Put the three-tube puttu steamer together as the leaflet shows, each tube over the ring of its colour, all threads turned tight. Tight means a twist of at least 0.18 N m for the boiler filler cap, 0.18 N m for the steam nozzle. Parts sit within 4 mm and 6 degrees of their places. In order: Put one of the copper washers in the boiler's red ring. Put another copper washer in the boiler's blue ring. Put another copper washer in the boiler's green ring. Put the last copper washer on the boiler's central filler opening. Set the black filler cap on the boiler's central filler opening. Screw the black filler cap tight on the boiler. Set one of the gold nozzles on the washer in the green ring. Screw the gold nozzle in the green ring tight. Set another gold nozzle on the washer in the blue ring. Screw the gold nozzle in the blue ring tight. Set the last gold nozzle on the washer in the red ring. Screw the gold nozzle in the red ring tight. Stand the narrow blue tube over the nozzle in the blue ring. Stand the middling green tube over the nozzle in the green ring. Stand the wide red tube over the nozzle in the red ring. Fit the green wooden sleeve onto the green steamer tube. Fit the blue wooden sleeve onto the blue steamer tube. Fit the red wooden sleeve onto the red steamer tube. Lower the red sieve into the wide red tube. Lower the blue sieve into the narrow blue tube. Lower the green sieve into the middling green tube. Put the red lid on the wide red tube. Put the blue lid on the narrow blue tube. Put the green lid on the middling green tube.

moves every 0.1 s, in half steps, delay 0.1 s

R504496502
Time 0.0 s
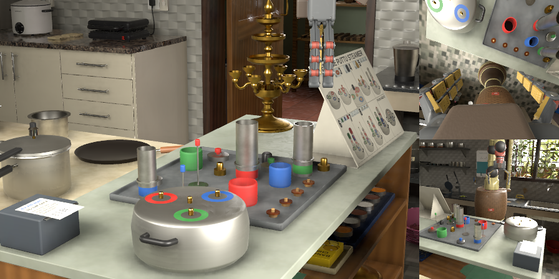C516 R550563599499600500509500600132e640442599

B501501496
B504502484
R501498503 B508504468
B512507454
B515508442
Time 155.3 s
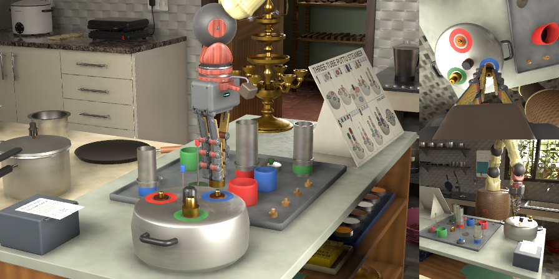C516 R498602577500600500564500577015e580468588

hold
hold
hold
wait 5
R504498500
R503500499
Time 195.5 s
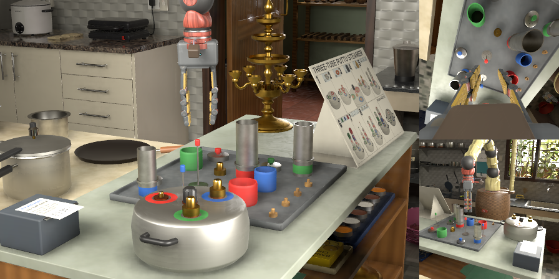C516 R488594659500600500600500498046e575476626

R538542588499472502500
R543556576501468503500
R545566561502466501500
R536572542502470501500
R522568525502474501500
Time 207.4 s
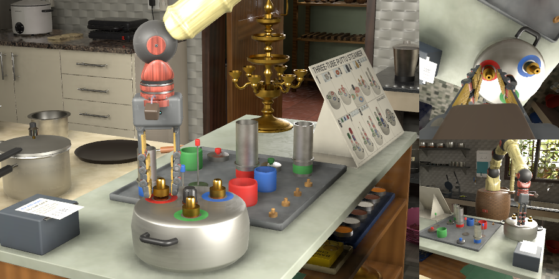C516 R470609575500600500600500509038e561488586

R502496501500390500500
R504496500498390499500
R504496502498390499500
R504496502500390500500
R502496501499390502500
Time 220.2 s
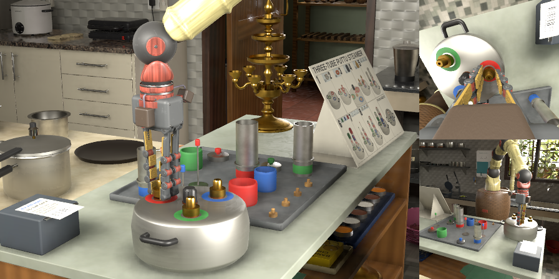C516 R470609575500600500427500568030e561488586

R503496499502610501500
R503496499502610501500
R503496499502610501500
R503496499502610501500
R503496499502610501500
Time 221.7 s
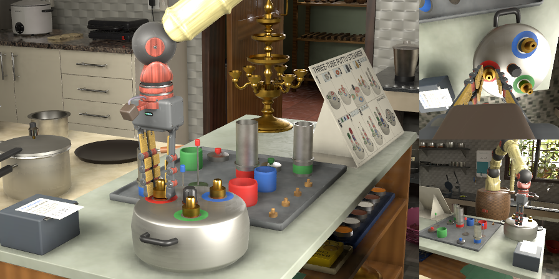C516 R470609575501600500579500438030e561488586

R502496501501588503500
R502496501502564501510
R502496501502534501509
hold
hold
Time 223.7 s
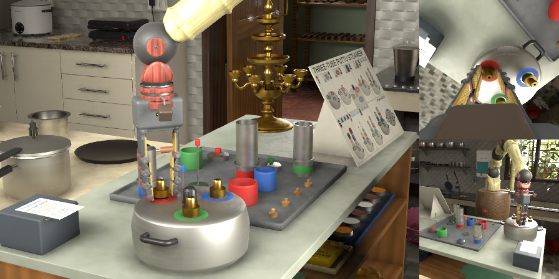C516 R470610575500600500593500538039e561488586

R502496501500390500500
R503496499498390499500
R504494502498392499500
R504496502500392500500
R504496502500390500500
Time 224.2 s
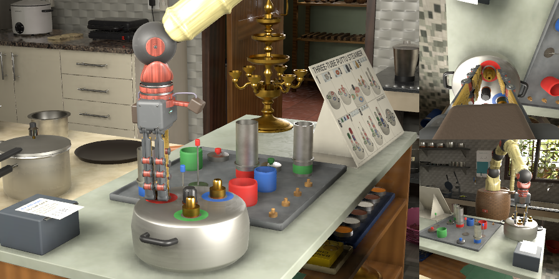C516 R470609575500600500517500599039e561488586

R503496499498390499500
R502496501498390499500
R504496502499390502500
R504496502499390502500
R504494500500390500500
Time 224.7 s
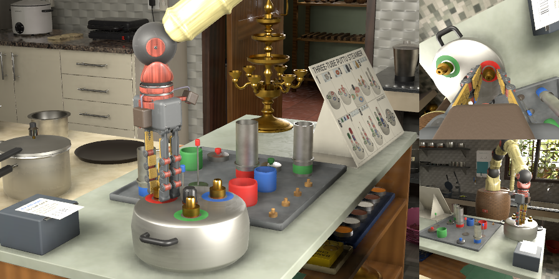C516 R470610575500600500425500566039e561488586

R504496500500390500500
R502496501498390499500
R502496501498390499500
R502496501500392500500
R504496500500392500500
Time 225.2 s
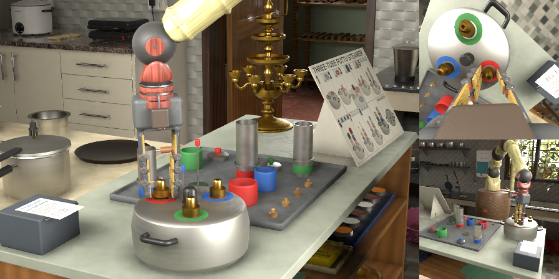C516 R470609575500600500404500471039e561488586

R504494500498390499500
R504496502498390499500
R504496502497394501500
R504496502499412502500
R502494501500436500500
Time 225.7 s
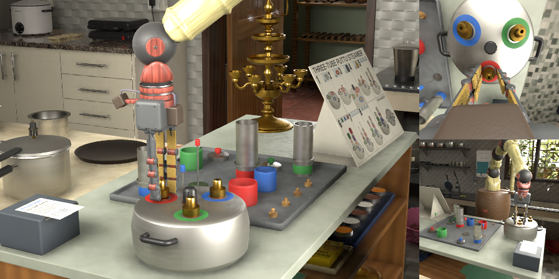C516 R470609575500600500472500404039e561488586

R503496499500466500500
hold
hold
R504494502500500500486
hold
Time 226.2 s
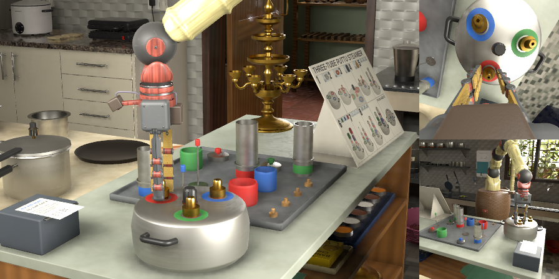C516 R470609575500600500493500400039e561488586

R504496502
hold
hold
hold
hold
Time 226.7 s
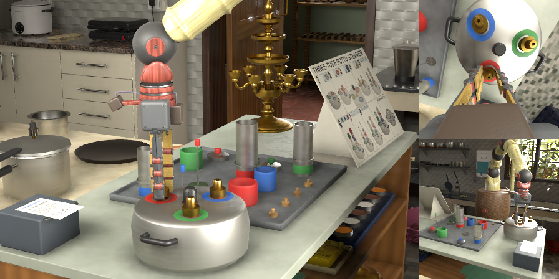C516 R470609575500600500493500400030e561488586

hold
hold
hold
R504496502500546500500
R504496502500592500500
R504496502502608501500
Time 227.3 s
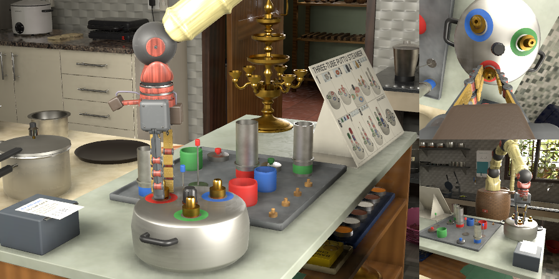C516 R470609575500600500481500402030e561488586

R504496502502608501500
R504496502502610501500
R504496502502610501500
R504496502502610501500
R504496502500610500500
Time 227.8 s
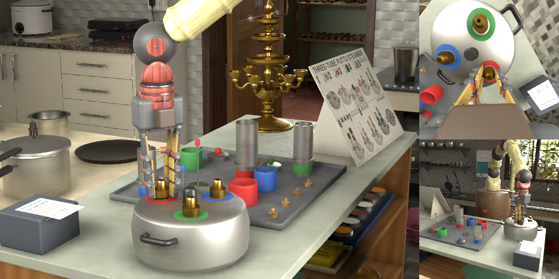C516 R470610575500600500407500464030e561488586

R504496500500610500500
R504496500500610500500
R503496499500610500500
R503496499500610500500
R503496499500610500500
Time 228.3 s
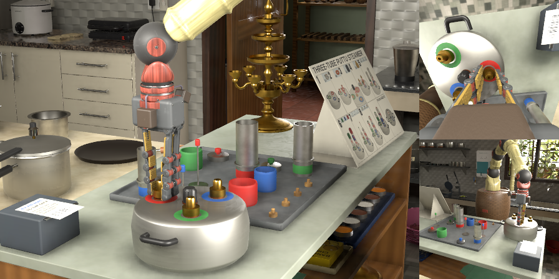C516 R470610575500600500420500561030e561488586

R502496501502610501500
R502496501502610501500
R502496501502610501500
R502496501502610501500
R502496501502610501500
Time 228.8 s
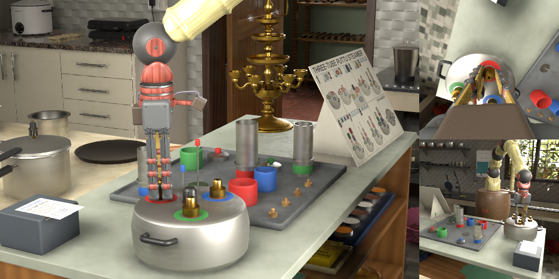C516 R470610575500600500510500600030e561488586

R502496501501610503500
R502496501501610503500
R502496501502610501500
R502496501502610501500
R502496501502610501500
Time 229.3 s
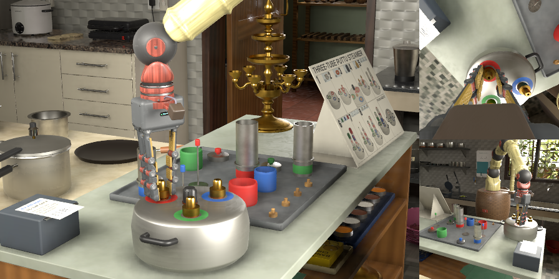C516 R470610575500600500590500544030e561488586

R502496501502610501500
R502496501502610501500
R502496501502610501500
R502496501502610501500
R502496501502606501500
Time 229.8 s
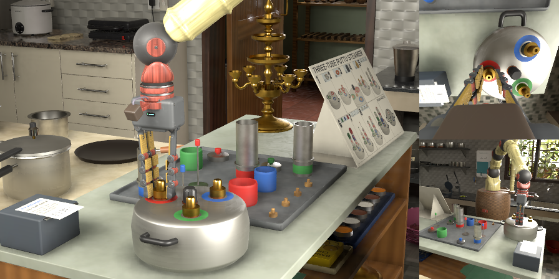C516 R470610575500600499585500447030e561488586

R502496501502588501500
R504496502502564501510
R504496502502534501509
hold
hold
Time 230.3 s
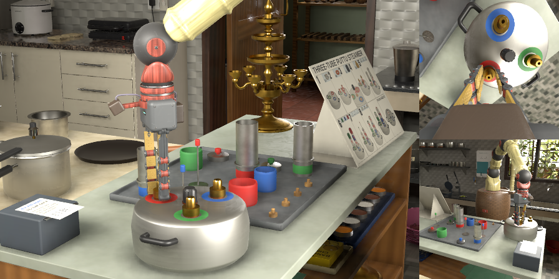C516 R470610575500600499531499405030e561488586

hold
hold
hold
hold
R502496501500456500500
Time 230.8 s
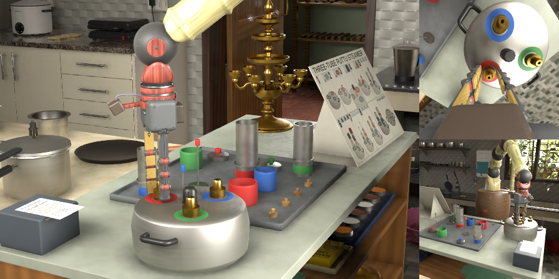C516 R470610575500600500531500405039e561488586

R502496501500410500500
R504496502500392500500
R504496502498390499500
R504494502498390499500
R504496502500390500500
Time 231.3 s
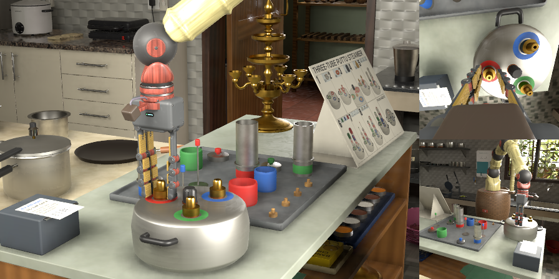C516 R470610575500600500591500458039e561488586

R504496500500390500500
R504496500498390499500
R502496501498390499500
R502496501500390500500
R502496501500390500500
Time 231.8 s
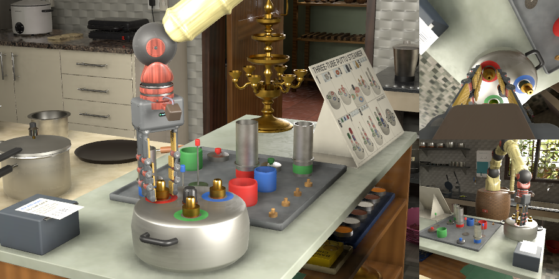C516 R470610575500600500583500556039e561488586

R504494500498390499500
R504496502498392499500
R504496502497392501500
R504496502499390502500
R504496502500390500500
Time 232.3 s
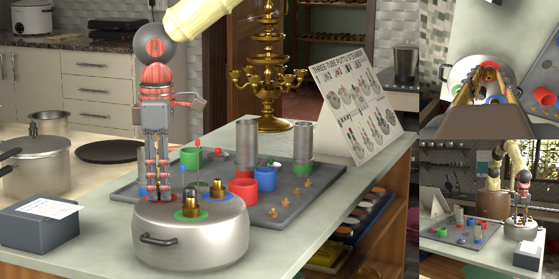C516 R470610575500600500497500600039e561488586

R503496499500390500500
R503496499500390500500
R502496501500390500500
R504496502498390499500
R504496502498390499500
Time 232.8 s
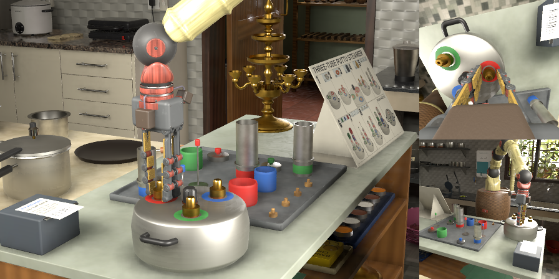C516 R470610575500600500413500550039e561488586

R504496502500390500500
R503496499499390502500
R503494499498392499500
R504494502498392499500
R504496502500390500500
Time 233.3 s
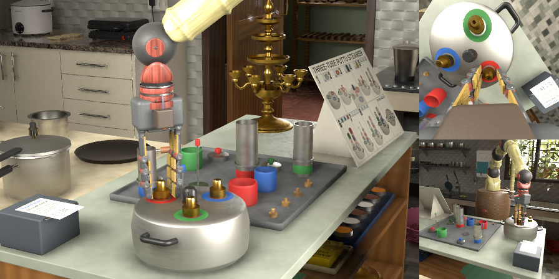C516 R470610575500600500412500453039e561488586

R504498502499390502500
R504496500497394501500
R504494502498412499500
R502494501500436500500
R502496501500466500500
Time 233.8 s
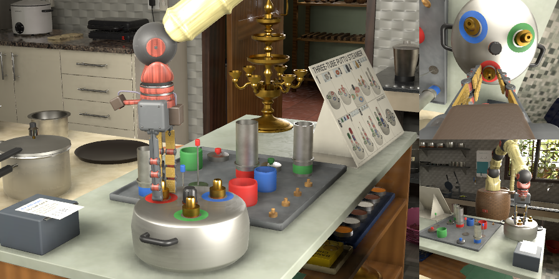C516 R470610575500600500483500401039e561488586

hold
hold
R504496500500500500477
hold
hold
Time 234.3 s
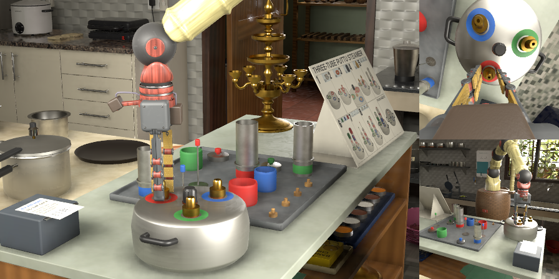C516 R470610575500600500493500400039e561488586

hold
hold
hold
hold
hold
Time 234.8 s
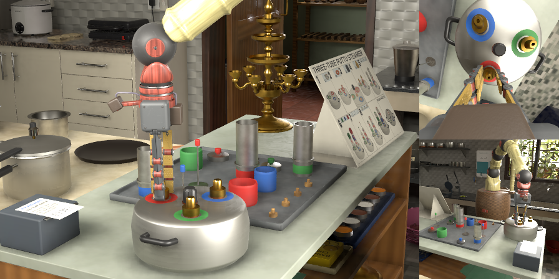C516 R470610575500600500493500400030e561488586

hold
hold
hold
hold
R502496501501544503500
R502496501502588501500
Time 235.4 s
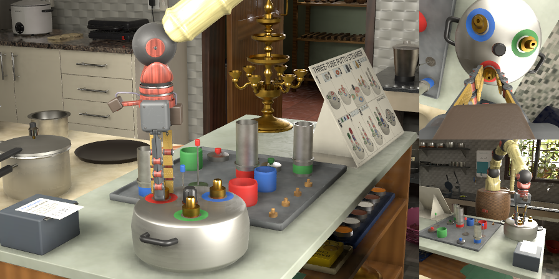C516 R470610575500600500493500400029e561488586

R502496501502604501500
R502496501502604501500
R502496501502604501500
R502496501502604501500
R502496501503604499500
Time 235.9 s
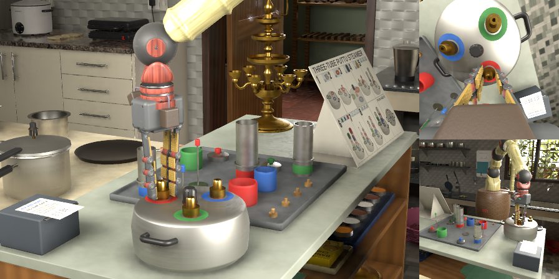C516 R470610575500600499418499443029e561488586

R502496501503604499500
R502496501503604499500
R502496501503606499500
R502496501500606500500
R502496501500604500500
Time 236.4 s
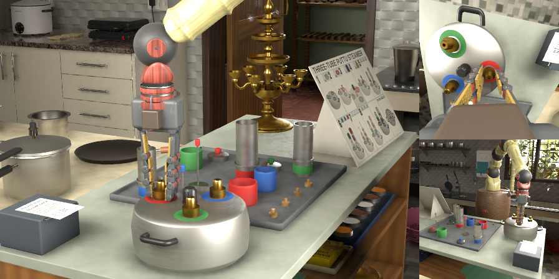C516 R470610575500600500406500535029e561488586

R502496501500604500500
R502496501500604500500
R502496501502604501500
R502496501502606501500
R502496501502606501500
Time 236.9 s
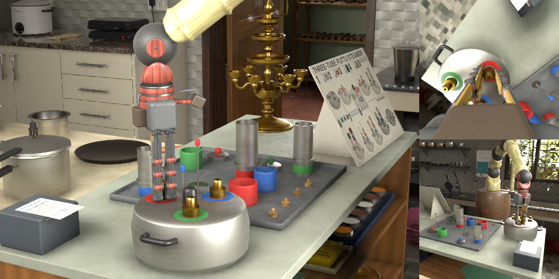C516 R470610575500600500476500597029e561488586

R502496501500604500500
R502496501502604501500
R502496501502604501500
R502496501502604501500
R502496501500602500500
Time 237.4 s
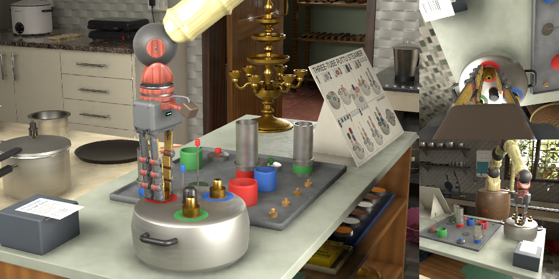C516 R470610575500600500566500575029e561488586

R502496501500584500500
R502496501502562501500
R502496501502544501500
R502496501500534500500
R502496501500528500500
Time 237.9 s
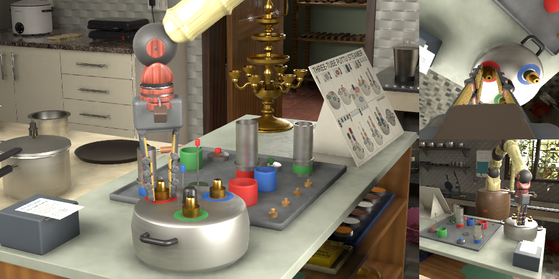C516 R470610575500600500599500515029e561488586

R502496501500528500500
R502496501500528500500
R502496501500528500500
R502496501500528500500
R502496501502526501500
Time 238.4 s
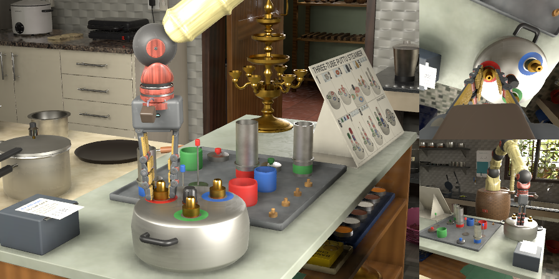C516 R470610575500600500599500488029e561489586

R502496501502516501500
R502496501499506502500
hold
hold
R502496501499502502500
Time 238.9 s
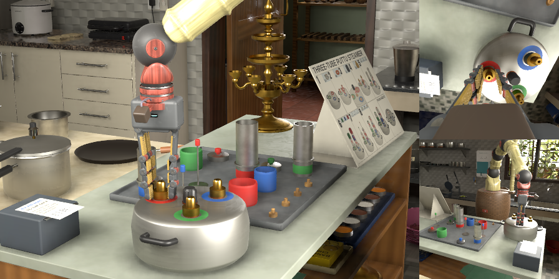C516 R470610575500600500597500476029e561489586

R502496501499504502500
R502496501499506502500
hold
R502496501499504502500
hold
hold
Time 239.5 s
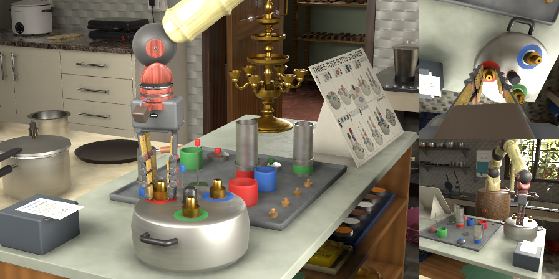C516 R470610575500600500597500474029e561489586

R502496501499502502511
hold
hold
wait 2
R504496500
hold
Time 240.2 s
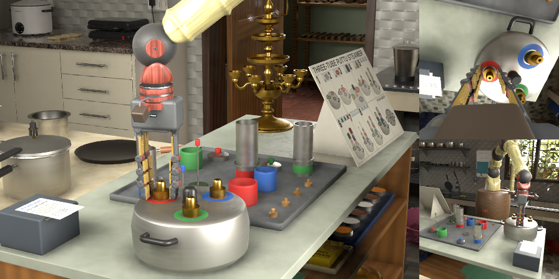C516 R470610575500600500596500473040e561488586

hold
hold
hold
R502476501
R503456503500498500517
R500440511502488501500
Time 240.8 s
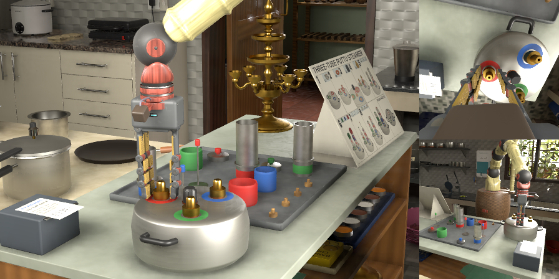C516 R470609575500600500596500473040e561488586

R500442524500478500500
R493448556500472500500
R486460588500470500500
R481470608500472500500
R482478612500476500500
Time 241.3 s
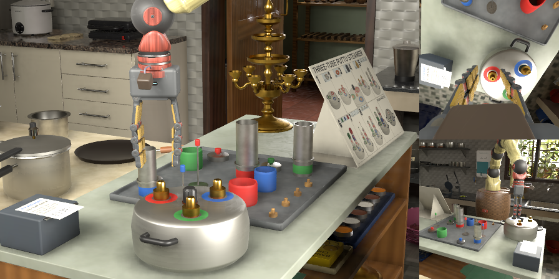C516 R468596586499600500600501492058e564482592

R484484611500480500500
R483486608500482500500
R483488608500482500500
R482494610502480501500
R482500612502478501500
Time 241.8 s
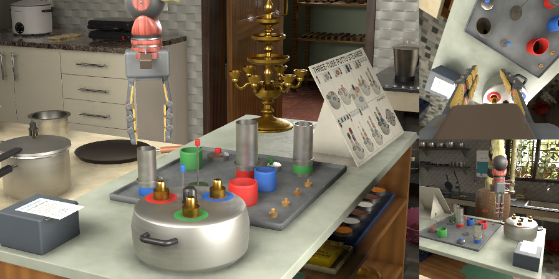C516 R462592616500600499599500512057e560486607

R483506608500474500500
R488516588500472500500
R493522560502472501500
R498522530502478501500
R502516510501486503500
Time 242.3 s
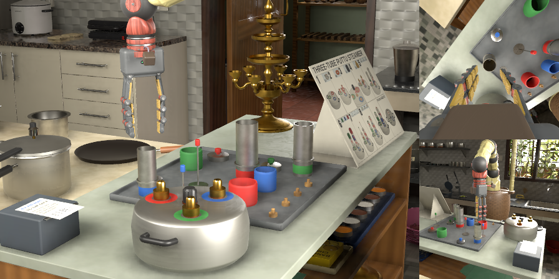C516 R457596641501600499594500535057e556496619

R504512500
R504506500
hold
hold
hold
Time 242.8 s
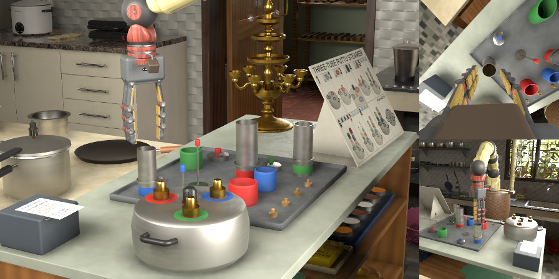C516 R457600642500600500591500541057e555498620

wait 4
R504496500
hold
hold
R504496500
hold
R504498500
R504512500
R505530498
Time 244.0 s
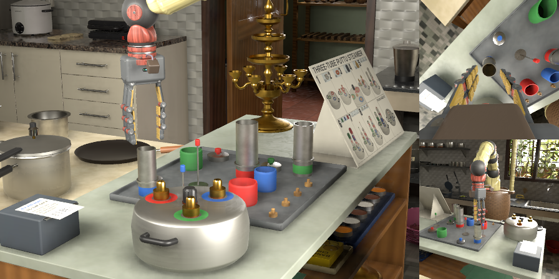C516 R457600642500600500591501541057e555498620

R505550498
R504558500
R506552501
R504534502
R504512502
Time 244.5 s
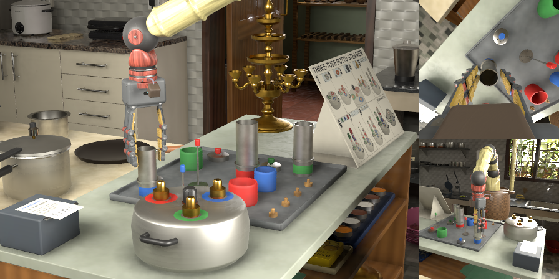C516 R457614642500600500591500541057e553504620

hold
hold
R504496500500500500479
hold
hold
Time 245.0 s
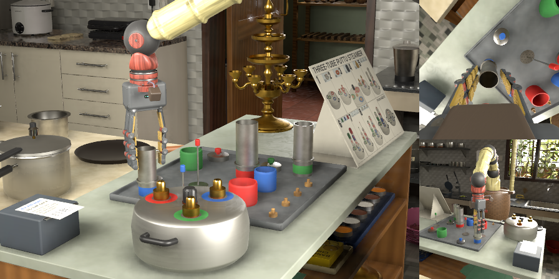C516 R457615642500600500591500541057e553505620

hold
hold
hold
hold
hold
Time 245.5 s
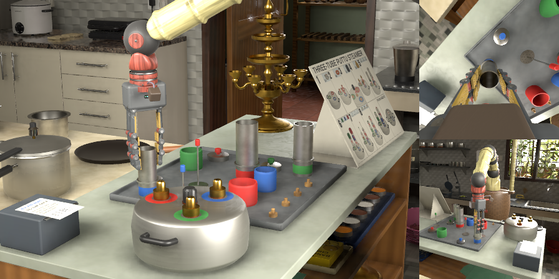C516 R457615642500600500591500541042e553505620

hold
hold
R505480498
R508462492
R518444475
R531436455
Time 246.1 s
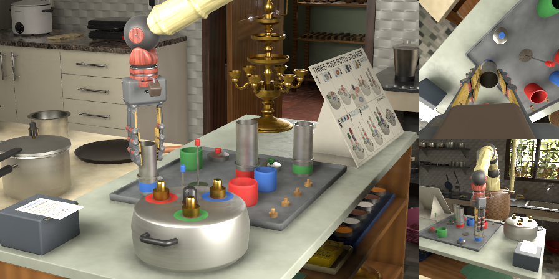C516 R458611641500600500591500541042e553502620

R542436438
R546438429501498498500
R551444424
R549448423
R551450422
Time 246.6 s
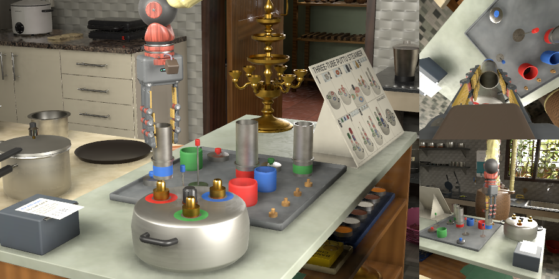C516 R469596623499600501591500542042e563484610

R551452422
R552452420
R552454420
R553454418
R553458418
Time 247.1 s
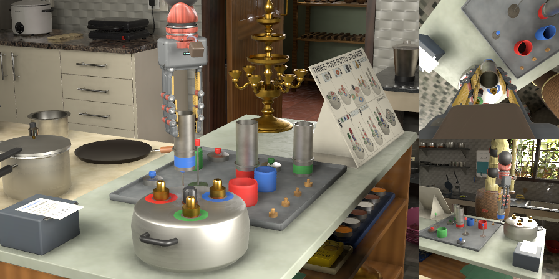C516 R483584601499600501591500542042e576469600

R553460418
R550466419
R547476427
R540490439
R525502463
